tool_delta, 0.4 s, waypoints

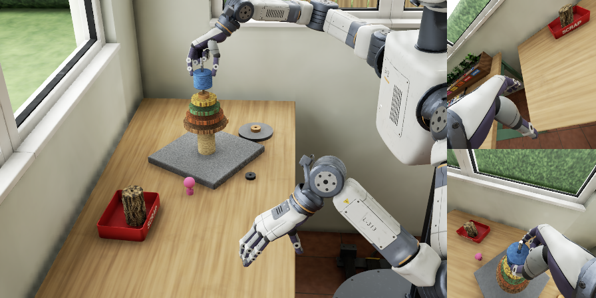R -85 653 1557, -6 88 -47, -99 0 14, 34, tips 15 13 124, 15 80 125, 6 45 62, -10 42 56, -22 41 51. L 80 796 896, 0 100 0, 100 0 10, 96, tips 15 12 123, 21 -106 124, 4 -106 125, -13 -107 122, -28 -104 102. Base. Camera 958, -2 51 86, 100 3 0

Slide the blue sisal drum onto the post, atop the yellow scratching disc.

R489500521500500500505t501495500i500505500m500499501r500499501l501498501 L500500501 B500500500
